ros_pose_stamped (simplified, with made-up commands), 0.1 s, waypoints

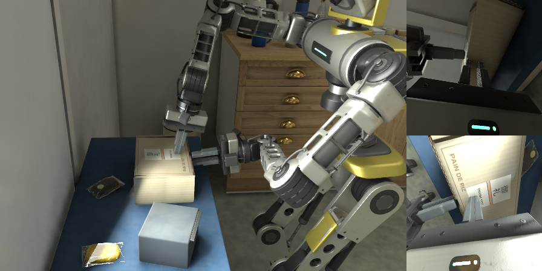R 480 -12 100, 21 0 -98, 98 0 21, 0. L 425 -11 68, 99 -1 -13, -13 0 -99, 15. Base. Camera 554 926 625, -14 -88 -45, -99 13 4
right_pose: {position: {x: 0.4797, y: -0.0122, z: 0.0995}, orientation: {x: 0.704, y: 0.703, z: 0.075, w: 0.075}}
right_gripper: {position: 0.0000}
left_pose: {position: {x: 0.4249, y: -0.0110, z: 0.0678}, orientation: {x: -0.530, y: 0.535, z: -0.468, w: 0.463}}
left_gripper: {position: 0.0151}
base: {forward: 0.0000, left: 0.0000, turn_left: 0.000}

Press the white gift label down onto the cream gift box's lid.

right_pose: {position: {x: 0.4810, y: -0.0149, z: 0.1141}, orientation: {x: 0.704, y: 0.703, z: 0.075, w: 0.072}}
right_gripper: {position: 0.0400}
left_pose: {position: {x: 0.4128, y: -0.0121, z: 0.0776}, orientation: {x: -0.528, y: 0.530, z: -0.468, w: 0.470}}
left_gripper: {position: 0.0542}
base: {forward: 0.0006, left: 0.0001, turn_left: 0.000}
